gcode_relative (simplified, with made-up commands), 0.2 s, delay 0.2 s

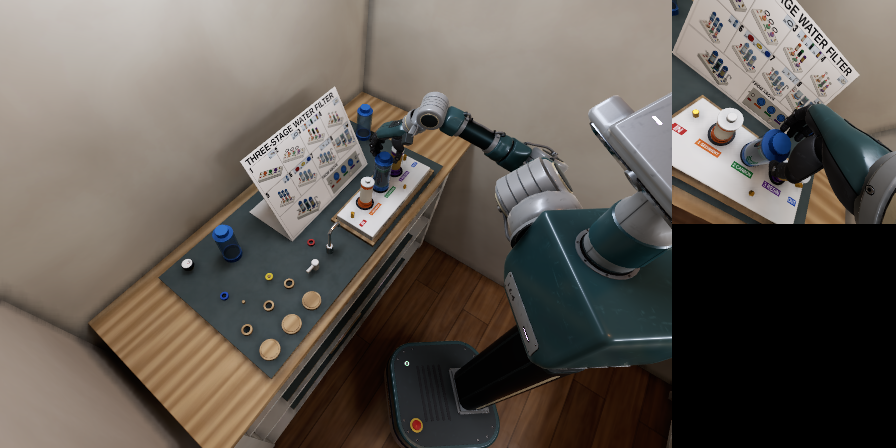R 242 -557 187, -2 1 -100, 82 -57 -2, 50, tips 15 15 124, 21 82 125, 4 79 125, -13 78 122, -27 80 109. Base. Camera 429 216 954, -2 -57 -82, -100 5 0

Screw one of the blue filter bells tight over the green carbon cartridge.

G91 G1 X0.2 Y-0.5 Z0.2 A-0.2 B-0.5 C21.9 S46.4
M100 (little) -0.1 -1.1 0.1
